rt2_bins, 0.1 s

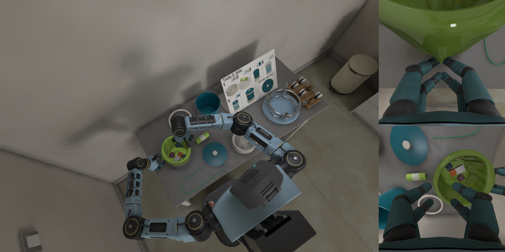R 476 89 247, 0 0 -100, 0 100 0, 36, tips 19 -26 131, 19 26 131, -19 25 131, -19 -25 131. L 484 264 101, 0 -50 -87, -100 0 0, 0, tips 18 7 133, 19 -9 133, -19 -5 132, -19 5 132. Base. Camera 91 176 1313, 38 -14 -91, -52 -85 -9

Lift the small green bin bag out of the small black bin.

0 128 128 128 128 128 128 172 128 128 128 128 128 128 128 128 128 128 128 128 128 129 134 128 128 128 255 128 127 127 128 128 128 128 129 127 128 127 127 128 128 128
